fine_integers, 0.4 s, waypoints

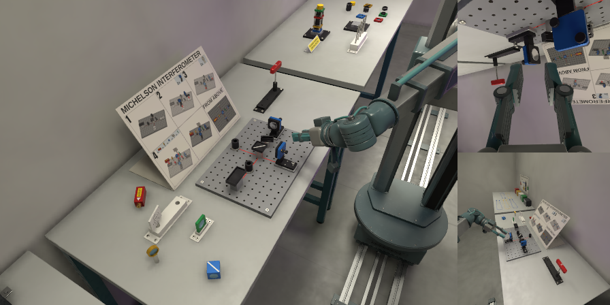R 554 -377 127, -37 -72 -59, 85 -52 10, 26. Base. Camera 1318 -129 800, -61 -41 -68, -51 86 -6
55440,-37682,12671,21376,11243,-10039,2602,0,0,0

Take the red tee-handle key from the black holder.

46241,-44236,15579,26914,8129,-1806,3100,4,3,1
